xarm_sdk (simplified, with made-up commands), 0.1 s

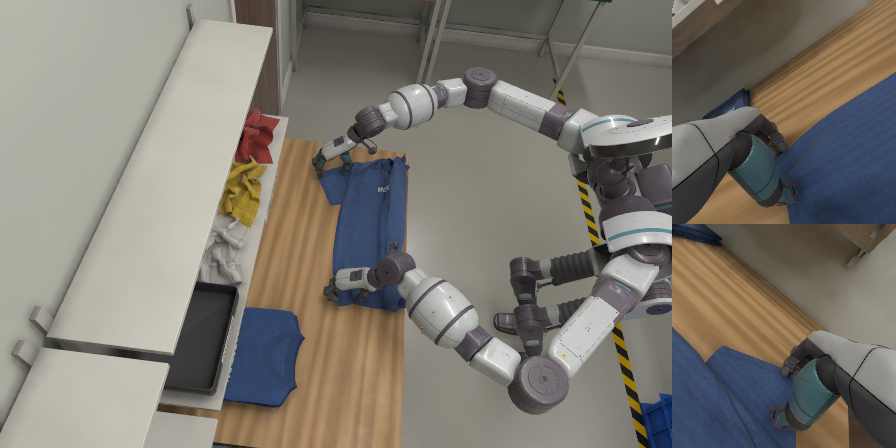R 962 -215 807, 1 0 -100, 98 21 1, 55, tips 21 20 154, 30 95 155, 6 96 155. L 857 282 806, 0 0 -100, -100 -2 0, 55, tips 21 -20 154, 30 -96 155, 6 -95 155. Base. Camera 905 1023 2194, 1 -59 -81, -99 -11 7
right.set_servo_cartesian([961.7, -214.9, 806.5, 179.6, 0.0, 102.3])
right.set_gripper_position(391)
right.move_thumb(21.3, 20.3, 153.6)
right.move_index(29.7, 95.4, 155.1)
right.move_middle(5.8, 95.6, 154.6)
left.set_servo_cartesian([857.2, 282.2, 805.7, -179.9, -0.1, -89.1])
left.set_gripper_position(391)
left.move_thumb(21.4, -20.4, 153.5)
left.move_index(29.9, -95.7, 154.8)
left.move_middle(5.6, -95.4, 154.7)
base.move(0.0, 0.0, 0.0)

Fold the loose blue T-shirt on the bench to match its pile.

right.set_servo_cartesian([961.7, -215.0, 805.1, 179.6, 0.0, 102.3])
right.set_gripper_position(390)
right.move_thumb(21.1, 20.6, 153.6)
right.move_index(29.8, 95.2, 155.0)
right.move_middle(5.7, 95.9, 154.6)
left.set_servo_cartesian([857.2, 282.3, 803.7, -179.9, -0.1, -89.1])
left.move_thumb(21.2, -20.2, 153.5)
left.move_index(30.0, -96.4, 154.8)
left.move_middle(5.6, -95.3, 154.7)
base.move(0.1, 0.1, 0.0)
